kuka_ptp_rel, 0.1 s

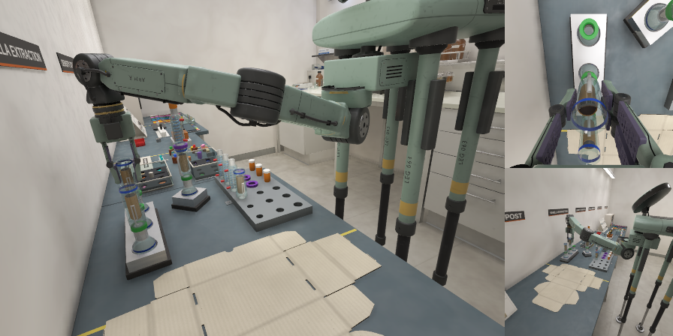R joints -26 109 86 68 74 101 44, 822 -105 978, 0 0 -100, -100 -3 0, 35. Torso joints 609. Base. Camera 758 586 1200, -34 -87 -36, -91 40 -8

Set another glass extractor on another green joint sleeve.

PTP_REL {A1 -0.06, A2 -0.12, A3 0.06, A4 0.18, A5 0.07, A6 -0.15, A7 -0.07}
GRIP(31.5)
